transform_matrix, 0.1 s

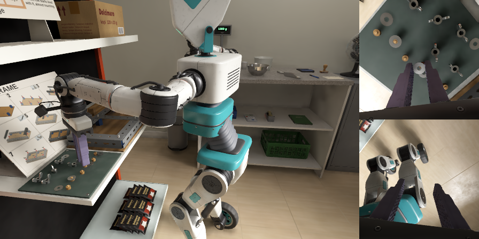R 231 -294 107, -26 14 -96, -49 -87 0, 56. L 260 555 33, 5 2 -100, 96 -26 4, 22. Base. Camera -322 892 435, 47 -79 -40, -86 -51 -1
right matrix: 0.832 -0.490 -0.258 0.231 -0.470 -0.871 0.141 -0.294 -0.294 0.004 -0.956 0.107; gripper: 0.056
left matrix: 0.264 0.963 0.046 0.260 0.964 -0.265 0.023 0.555 0.034 0.039 -0.999 0.033; gripper: 0.022
base: 0.000 0.000 0.000

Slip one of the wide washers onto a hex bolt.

left matrix: 0.302 0.946 0.118 0.289 0.950 -0.309 0.046 0.514 0.080 0.098 -0.992 0.044; gripper: 0.000
